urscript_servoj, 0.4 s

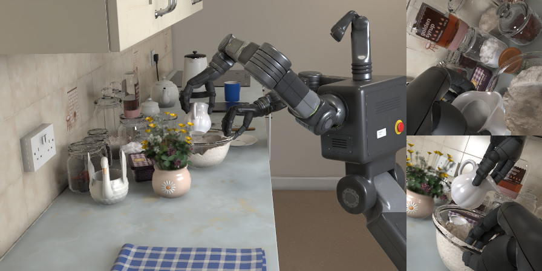R joints 97 -11 -90 100 -153 36 -93, 285 357 1013, -6 64 -77, 41 72 56, 4, tips 16 35 124, 22 55 125, 4 53 125, -13 53 122, -28 62 109. L joints 26 126 2 124 91 -90 62, 321 464 1107, -20 23 -95, -77 -64 0, 51, tips 15 -13 124, 21 -78 125, 4 -82 126, -13 -77 122, -28 -76 109. Torso joints 221. Camera -935 1478 1493, 74 -61 -28, -64 -77 -3
servoj([1.7002, -0.1984, -1.5736, 1.7457, -2.6656, 0.6305, -1.6223]) # right
rq_move(243) # right
set_thumb([0.016, 0.035, 0.124]) # right
set_index([0.022, 0.055, 0.125]) # right
set_middle([0.004, 0.053, 0.125]) # right
set_ring([-0.013, 0.053, 0.122]) # right
set_little([-0.028, 0.062, 0.109]) # right
servoj([0.4556, 2.2010, 0.0431, 2.1608, 1.5919, -1.5700, 1.0768]) # left
rq_move(118) # left
set_thumb([0.015, -0.013, 0.124]) # left
set_index([0.021, -0.078, 0.125]) # left
set_middle([0.004, -0.082, 0.126]) # left
set_ring([-0.013, -0.077, 0.122]) # left
set_little([-0.028, -0.076, 0.109]) # left
set_torso([0.221])

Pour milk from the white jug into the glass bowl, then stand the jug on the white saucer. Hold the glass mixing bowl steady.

servoj([1.7010, -0.1980, -1.5730, 1.7485, -2.6627, 0.6348, -1.6201]) # right
rq_move(255) # right
set_thumb([0.016, 0.051, 0.118]) # right
set_index([0.021, 0.046, 0.122]) # right
set_middle([0.004, 0.050, 0.124]) # right
set_ring([-0.012, 0.047, 0.119]) # right
set_little([-0.028, 0.061, 0.109]) # right
servoj([0.2996, 2.3001, 0.0905, 2.1911, 1.5430, -1.5982, 1.0881]) # left
rq_move(157) # left
set_thumb([0.015, -0.044, 0.117]) # left
set_index([0.020, -0.062, 0.122]) # left
set_middle([0.004, -0.070, 0.123]) # left
set_ring([-0.012, -0.072, 0.121]) # left
set_little([-0.028, -0.075, 0.109]) # left
